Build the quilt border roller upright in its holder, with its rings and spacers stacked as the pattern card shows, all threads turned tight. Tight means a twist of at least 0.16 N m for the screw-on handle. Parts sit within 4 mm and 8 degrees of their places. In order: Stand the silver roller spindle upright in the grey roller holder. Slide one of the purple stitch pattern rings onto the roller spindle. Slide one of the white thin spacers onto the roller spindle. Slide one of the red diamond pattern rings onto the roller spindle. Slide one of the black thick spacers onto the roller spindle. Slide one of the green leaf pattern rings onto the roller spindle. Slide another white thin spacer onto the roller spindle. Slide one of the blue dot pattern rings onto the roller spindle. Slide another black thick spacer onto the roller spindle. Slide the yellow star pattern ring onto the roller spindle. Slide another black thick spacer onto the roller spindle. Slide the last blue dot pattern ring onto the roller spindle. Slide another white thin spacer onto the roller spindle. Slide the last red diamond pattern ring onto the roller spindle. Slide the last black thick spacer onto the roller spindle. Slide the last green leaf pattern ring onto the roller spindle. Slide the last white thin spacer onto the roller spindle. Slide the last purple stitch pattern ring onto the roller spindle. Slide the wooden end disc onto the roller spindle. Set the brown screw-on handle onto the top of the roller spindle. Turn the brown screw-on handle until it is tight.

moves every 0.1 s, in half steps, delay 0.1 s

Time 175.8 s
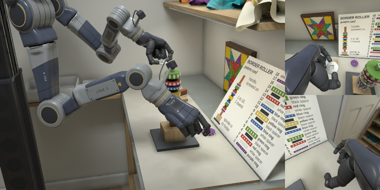C521 R532605439535588531567500426039t515510616i515584617m506543574r491540566l479539559e425590457 L515569504524588460414500449019t517477607i517431608m507455563r490457556l478458551e458567573

L512464409500524500500e538458452
L509470428498520498500e528466461
L506478450498514498500
L503486476
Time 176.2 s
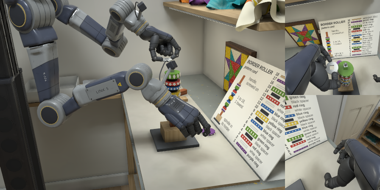C521 R532605439535588531567500426039t515510616i515584617m506543574r491540566l479539559e425590457 L517563487518588457408500462019t517477607i517431608m507455563r490457556l478458551e465559564

L500494494500502500500t500497498i501505498
Lt500499499i501504499m500500501r500500501l501501501
Lm500501503r500501502l501501502
Lt499499499r500501503l501501503
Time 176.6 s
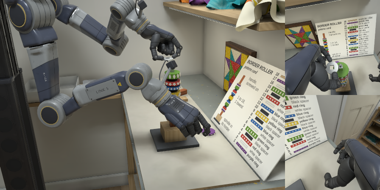C521 R532605439535588531567500426039t515510616i515584617m506543574r491540566l479539559e425590457 L518562486517589457407500463019t518477607i517431608m507455564r490458557l478459552e465558563

Lm500501503
L496498504
L496498506
hold
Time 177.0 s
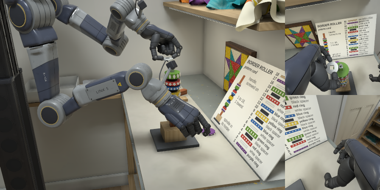C521 R532605439535588531567500426039t515510616i515584617m506543574r491540566l479539559e425590457 L518562487517588457407500463019t517477607i517431608m507456567r490458559l479459554e465558563

hold
hold
L502496494498500500500
L507494484496500500500
L511496475
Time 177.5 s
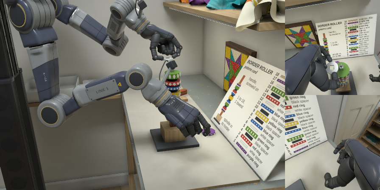C521 R532605439535588531567500426039t515510616i515584617m506543574r491540566l479539559e425590457 L518562486517588456407499463019t517477607i517431608m507456567r490458559l479459554e466558562

L511500475496500498500
L507502482
L504506492
L500512498
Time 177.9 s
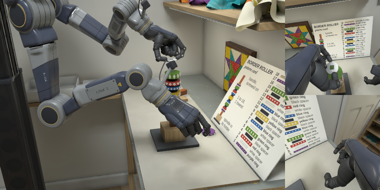C521 R532605439535588531567500426039t515510616i515584617m506543574r491540566l479539559e425590457 L521562481518587454407499463019t517477607i517431608m507456567r490458559l479459554e466557559

L496518500
L496518502
L498516502
L498520502
